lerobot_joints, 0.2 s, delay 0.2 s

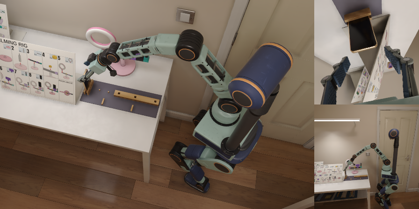R joints -17 34 3 90 4 17 -7, 702 251 178, 59 25 -77, -39 92 1, 89. Torso joints 285. Base. Camera -65 740 1511, 25 -37 -89, -81 -59 2
{"j1.pos": -17.4, "j2.pos": 33.9, "j3.pos": 2.9, "j4.pos": 90.0, "j5.pos": 3.9, "j6.pos": 16.5, "j7.pos": -7.0, "grip.pos": 65, "t1.pos": 284.9, "forward.pos": 0.0, "left.pos": 0.0, "turn_left.pos": 0.0}

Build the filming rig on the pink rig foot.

{"j1.pos": -17.9, "j2.pos": 35.9, "j3.pos": 2.3, "j4.pos": 91.3, "j5.pos": 3.8, "j6.pos": 12.7, "j7.pos": -6.7, "grip.pos": 65, "t1.pos": 284.9, "forward.pos": 0.1, "left.pos": 0.0, "turn_left.pos": 0.0}
